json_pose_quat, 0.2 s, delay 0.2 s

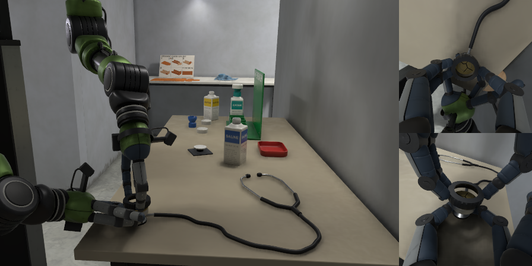R 419 -42 20, 77 59 -25, 64 -71 29, 61, tips 0 -22 147, 12 103 128, -12 10 142. L 417 -39 55, 0 -1 -100, 71 -71 0, 46, tips 0 32 145, 12 -31 146, -12 -31 146. Base. Camera 764 -541 344, -38 89 -25, 92 39 1
{"right": {"position": [0.419, -0.042, 0.020], "rotation": [0.109, -0.701, -0.365, -0.603], "gripper": 0.061, "thumb": [0.000, -0.022, 0.147], "index": [0.012, 0.103, 0.128], "middle": [-0.012, 0.010, 0.142]}, "left": {"position": [0.417, -0.039, 0.055], "rotation": [0.002, 0.924, 0.381, -0.001], "gripper": 0.046, "thumb": [0.000, 0.032, 0.145], "index": [0.012, -0.031, 0.146], "middle": [-0.012, -0.031, 0.146]}, "base": [0.000, 0.000, 0.000]}

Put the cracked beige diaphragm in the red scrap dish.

{"right": {"position": [0.419, -0.043, 0.019], "rotation": [0.109, -0.702, -0.364, -0.602], "gripper": 0.046, "thumb": [0.000, -0.007, 0.142], "middle": [-0.012, -0.009, 0.132]}, "left": {"position": [0.417, -0.039, 0.057], "gripper": 0.031, "thumb": [0.000, 0.019, 0.142], "index": [0.012, -0.021, 0.145], "middle": [-0.012, -0.021, 0.144]}}
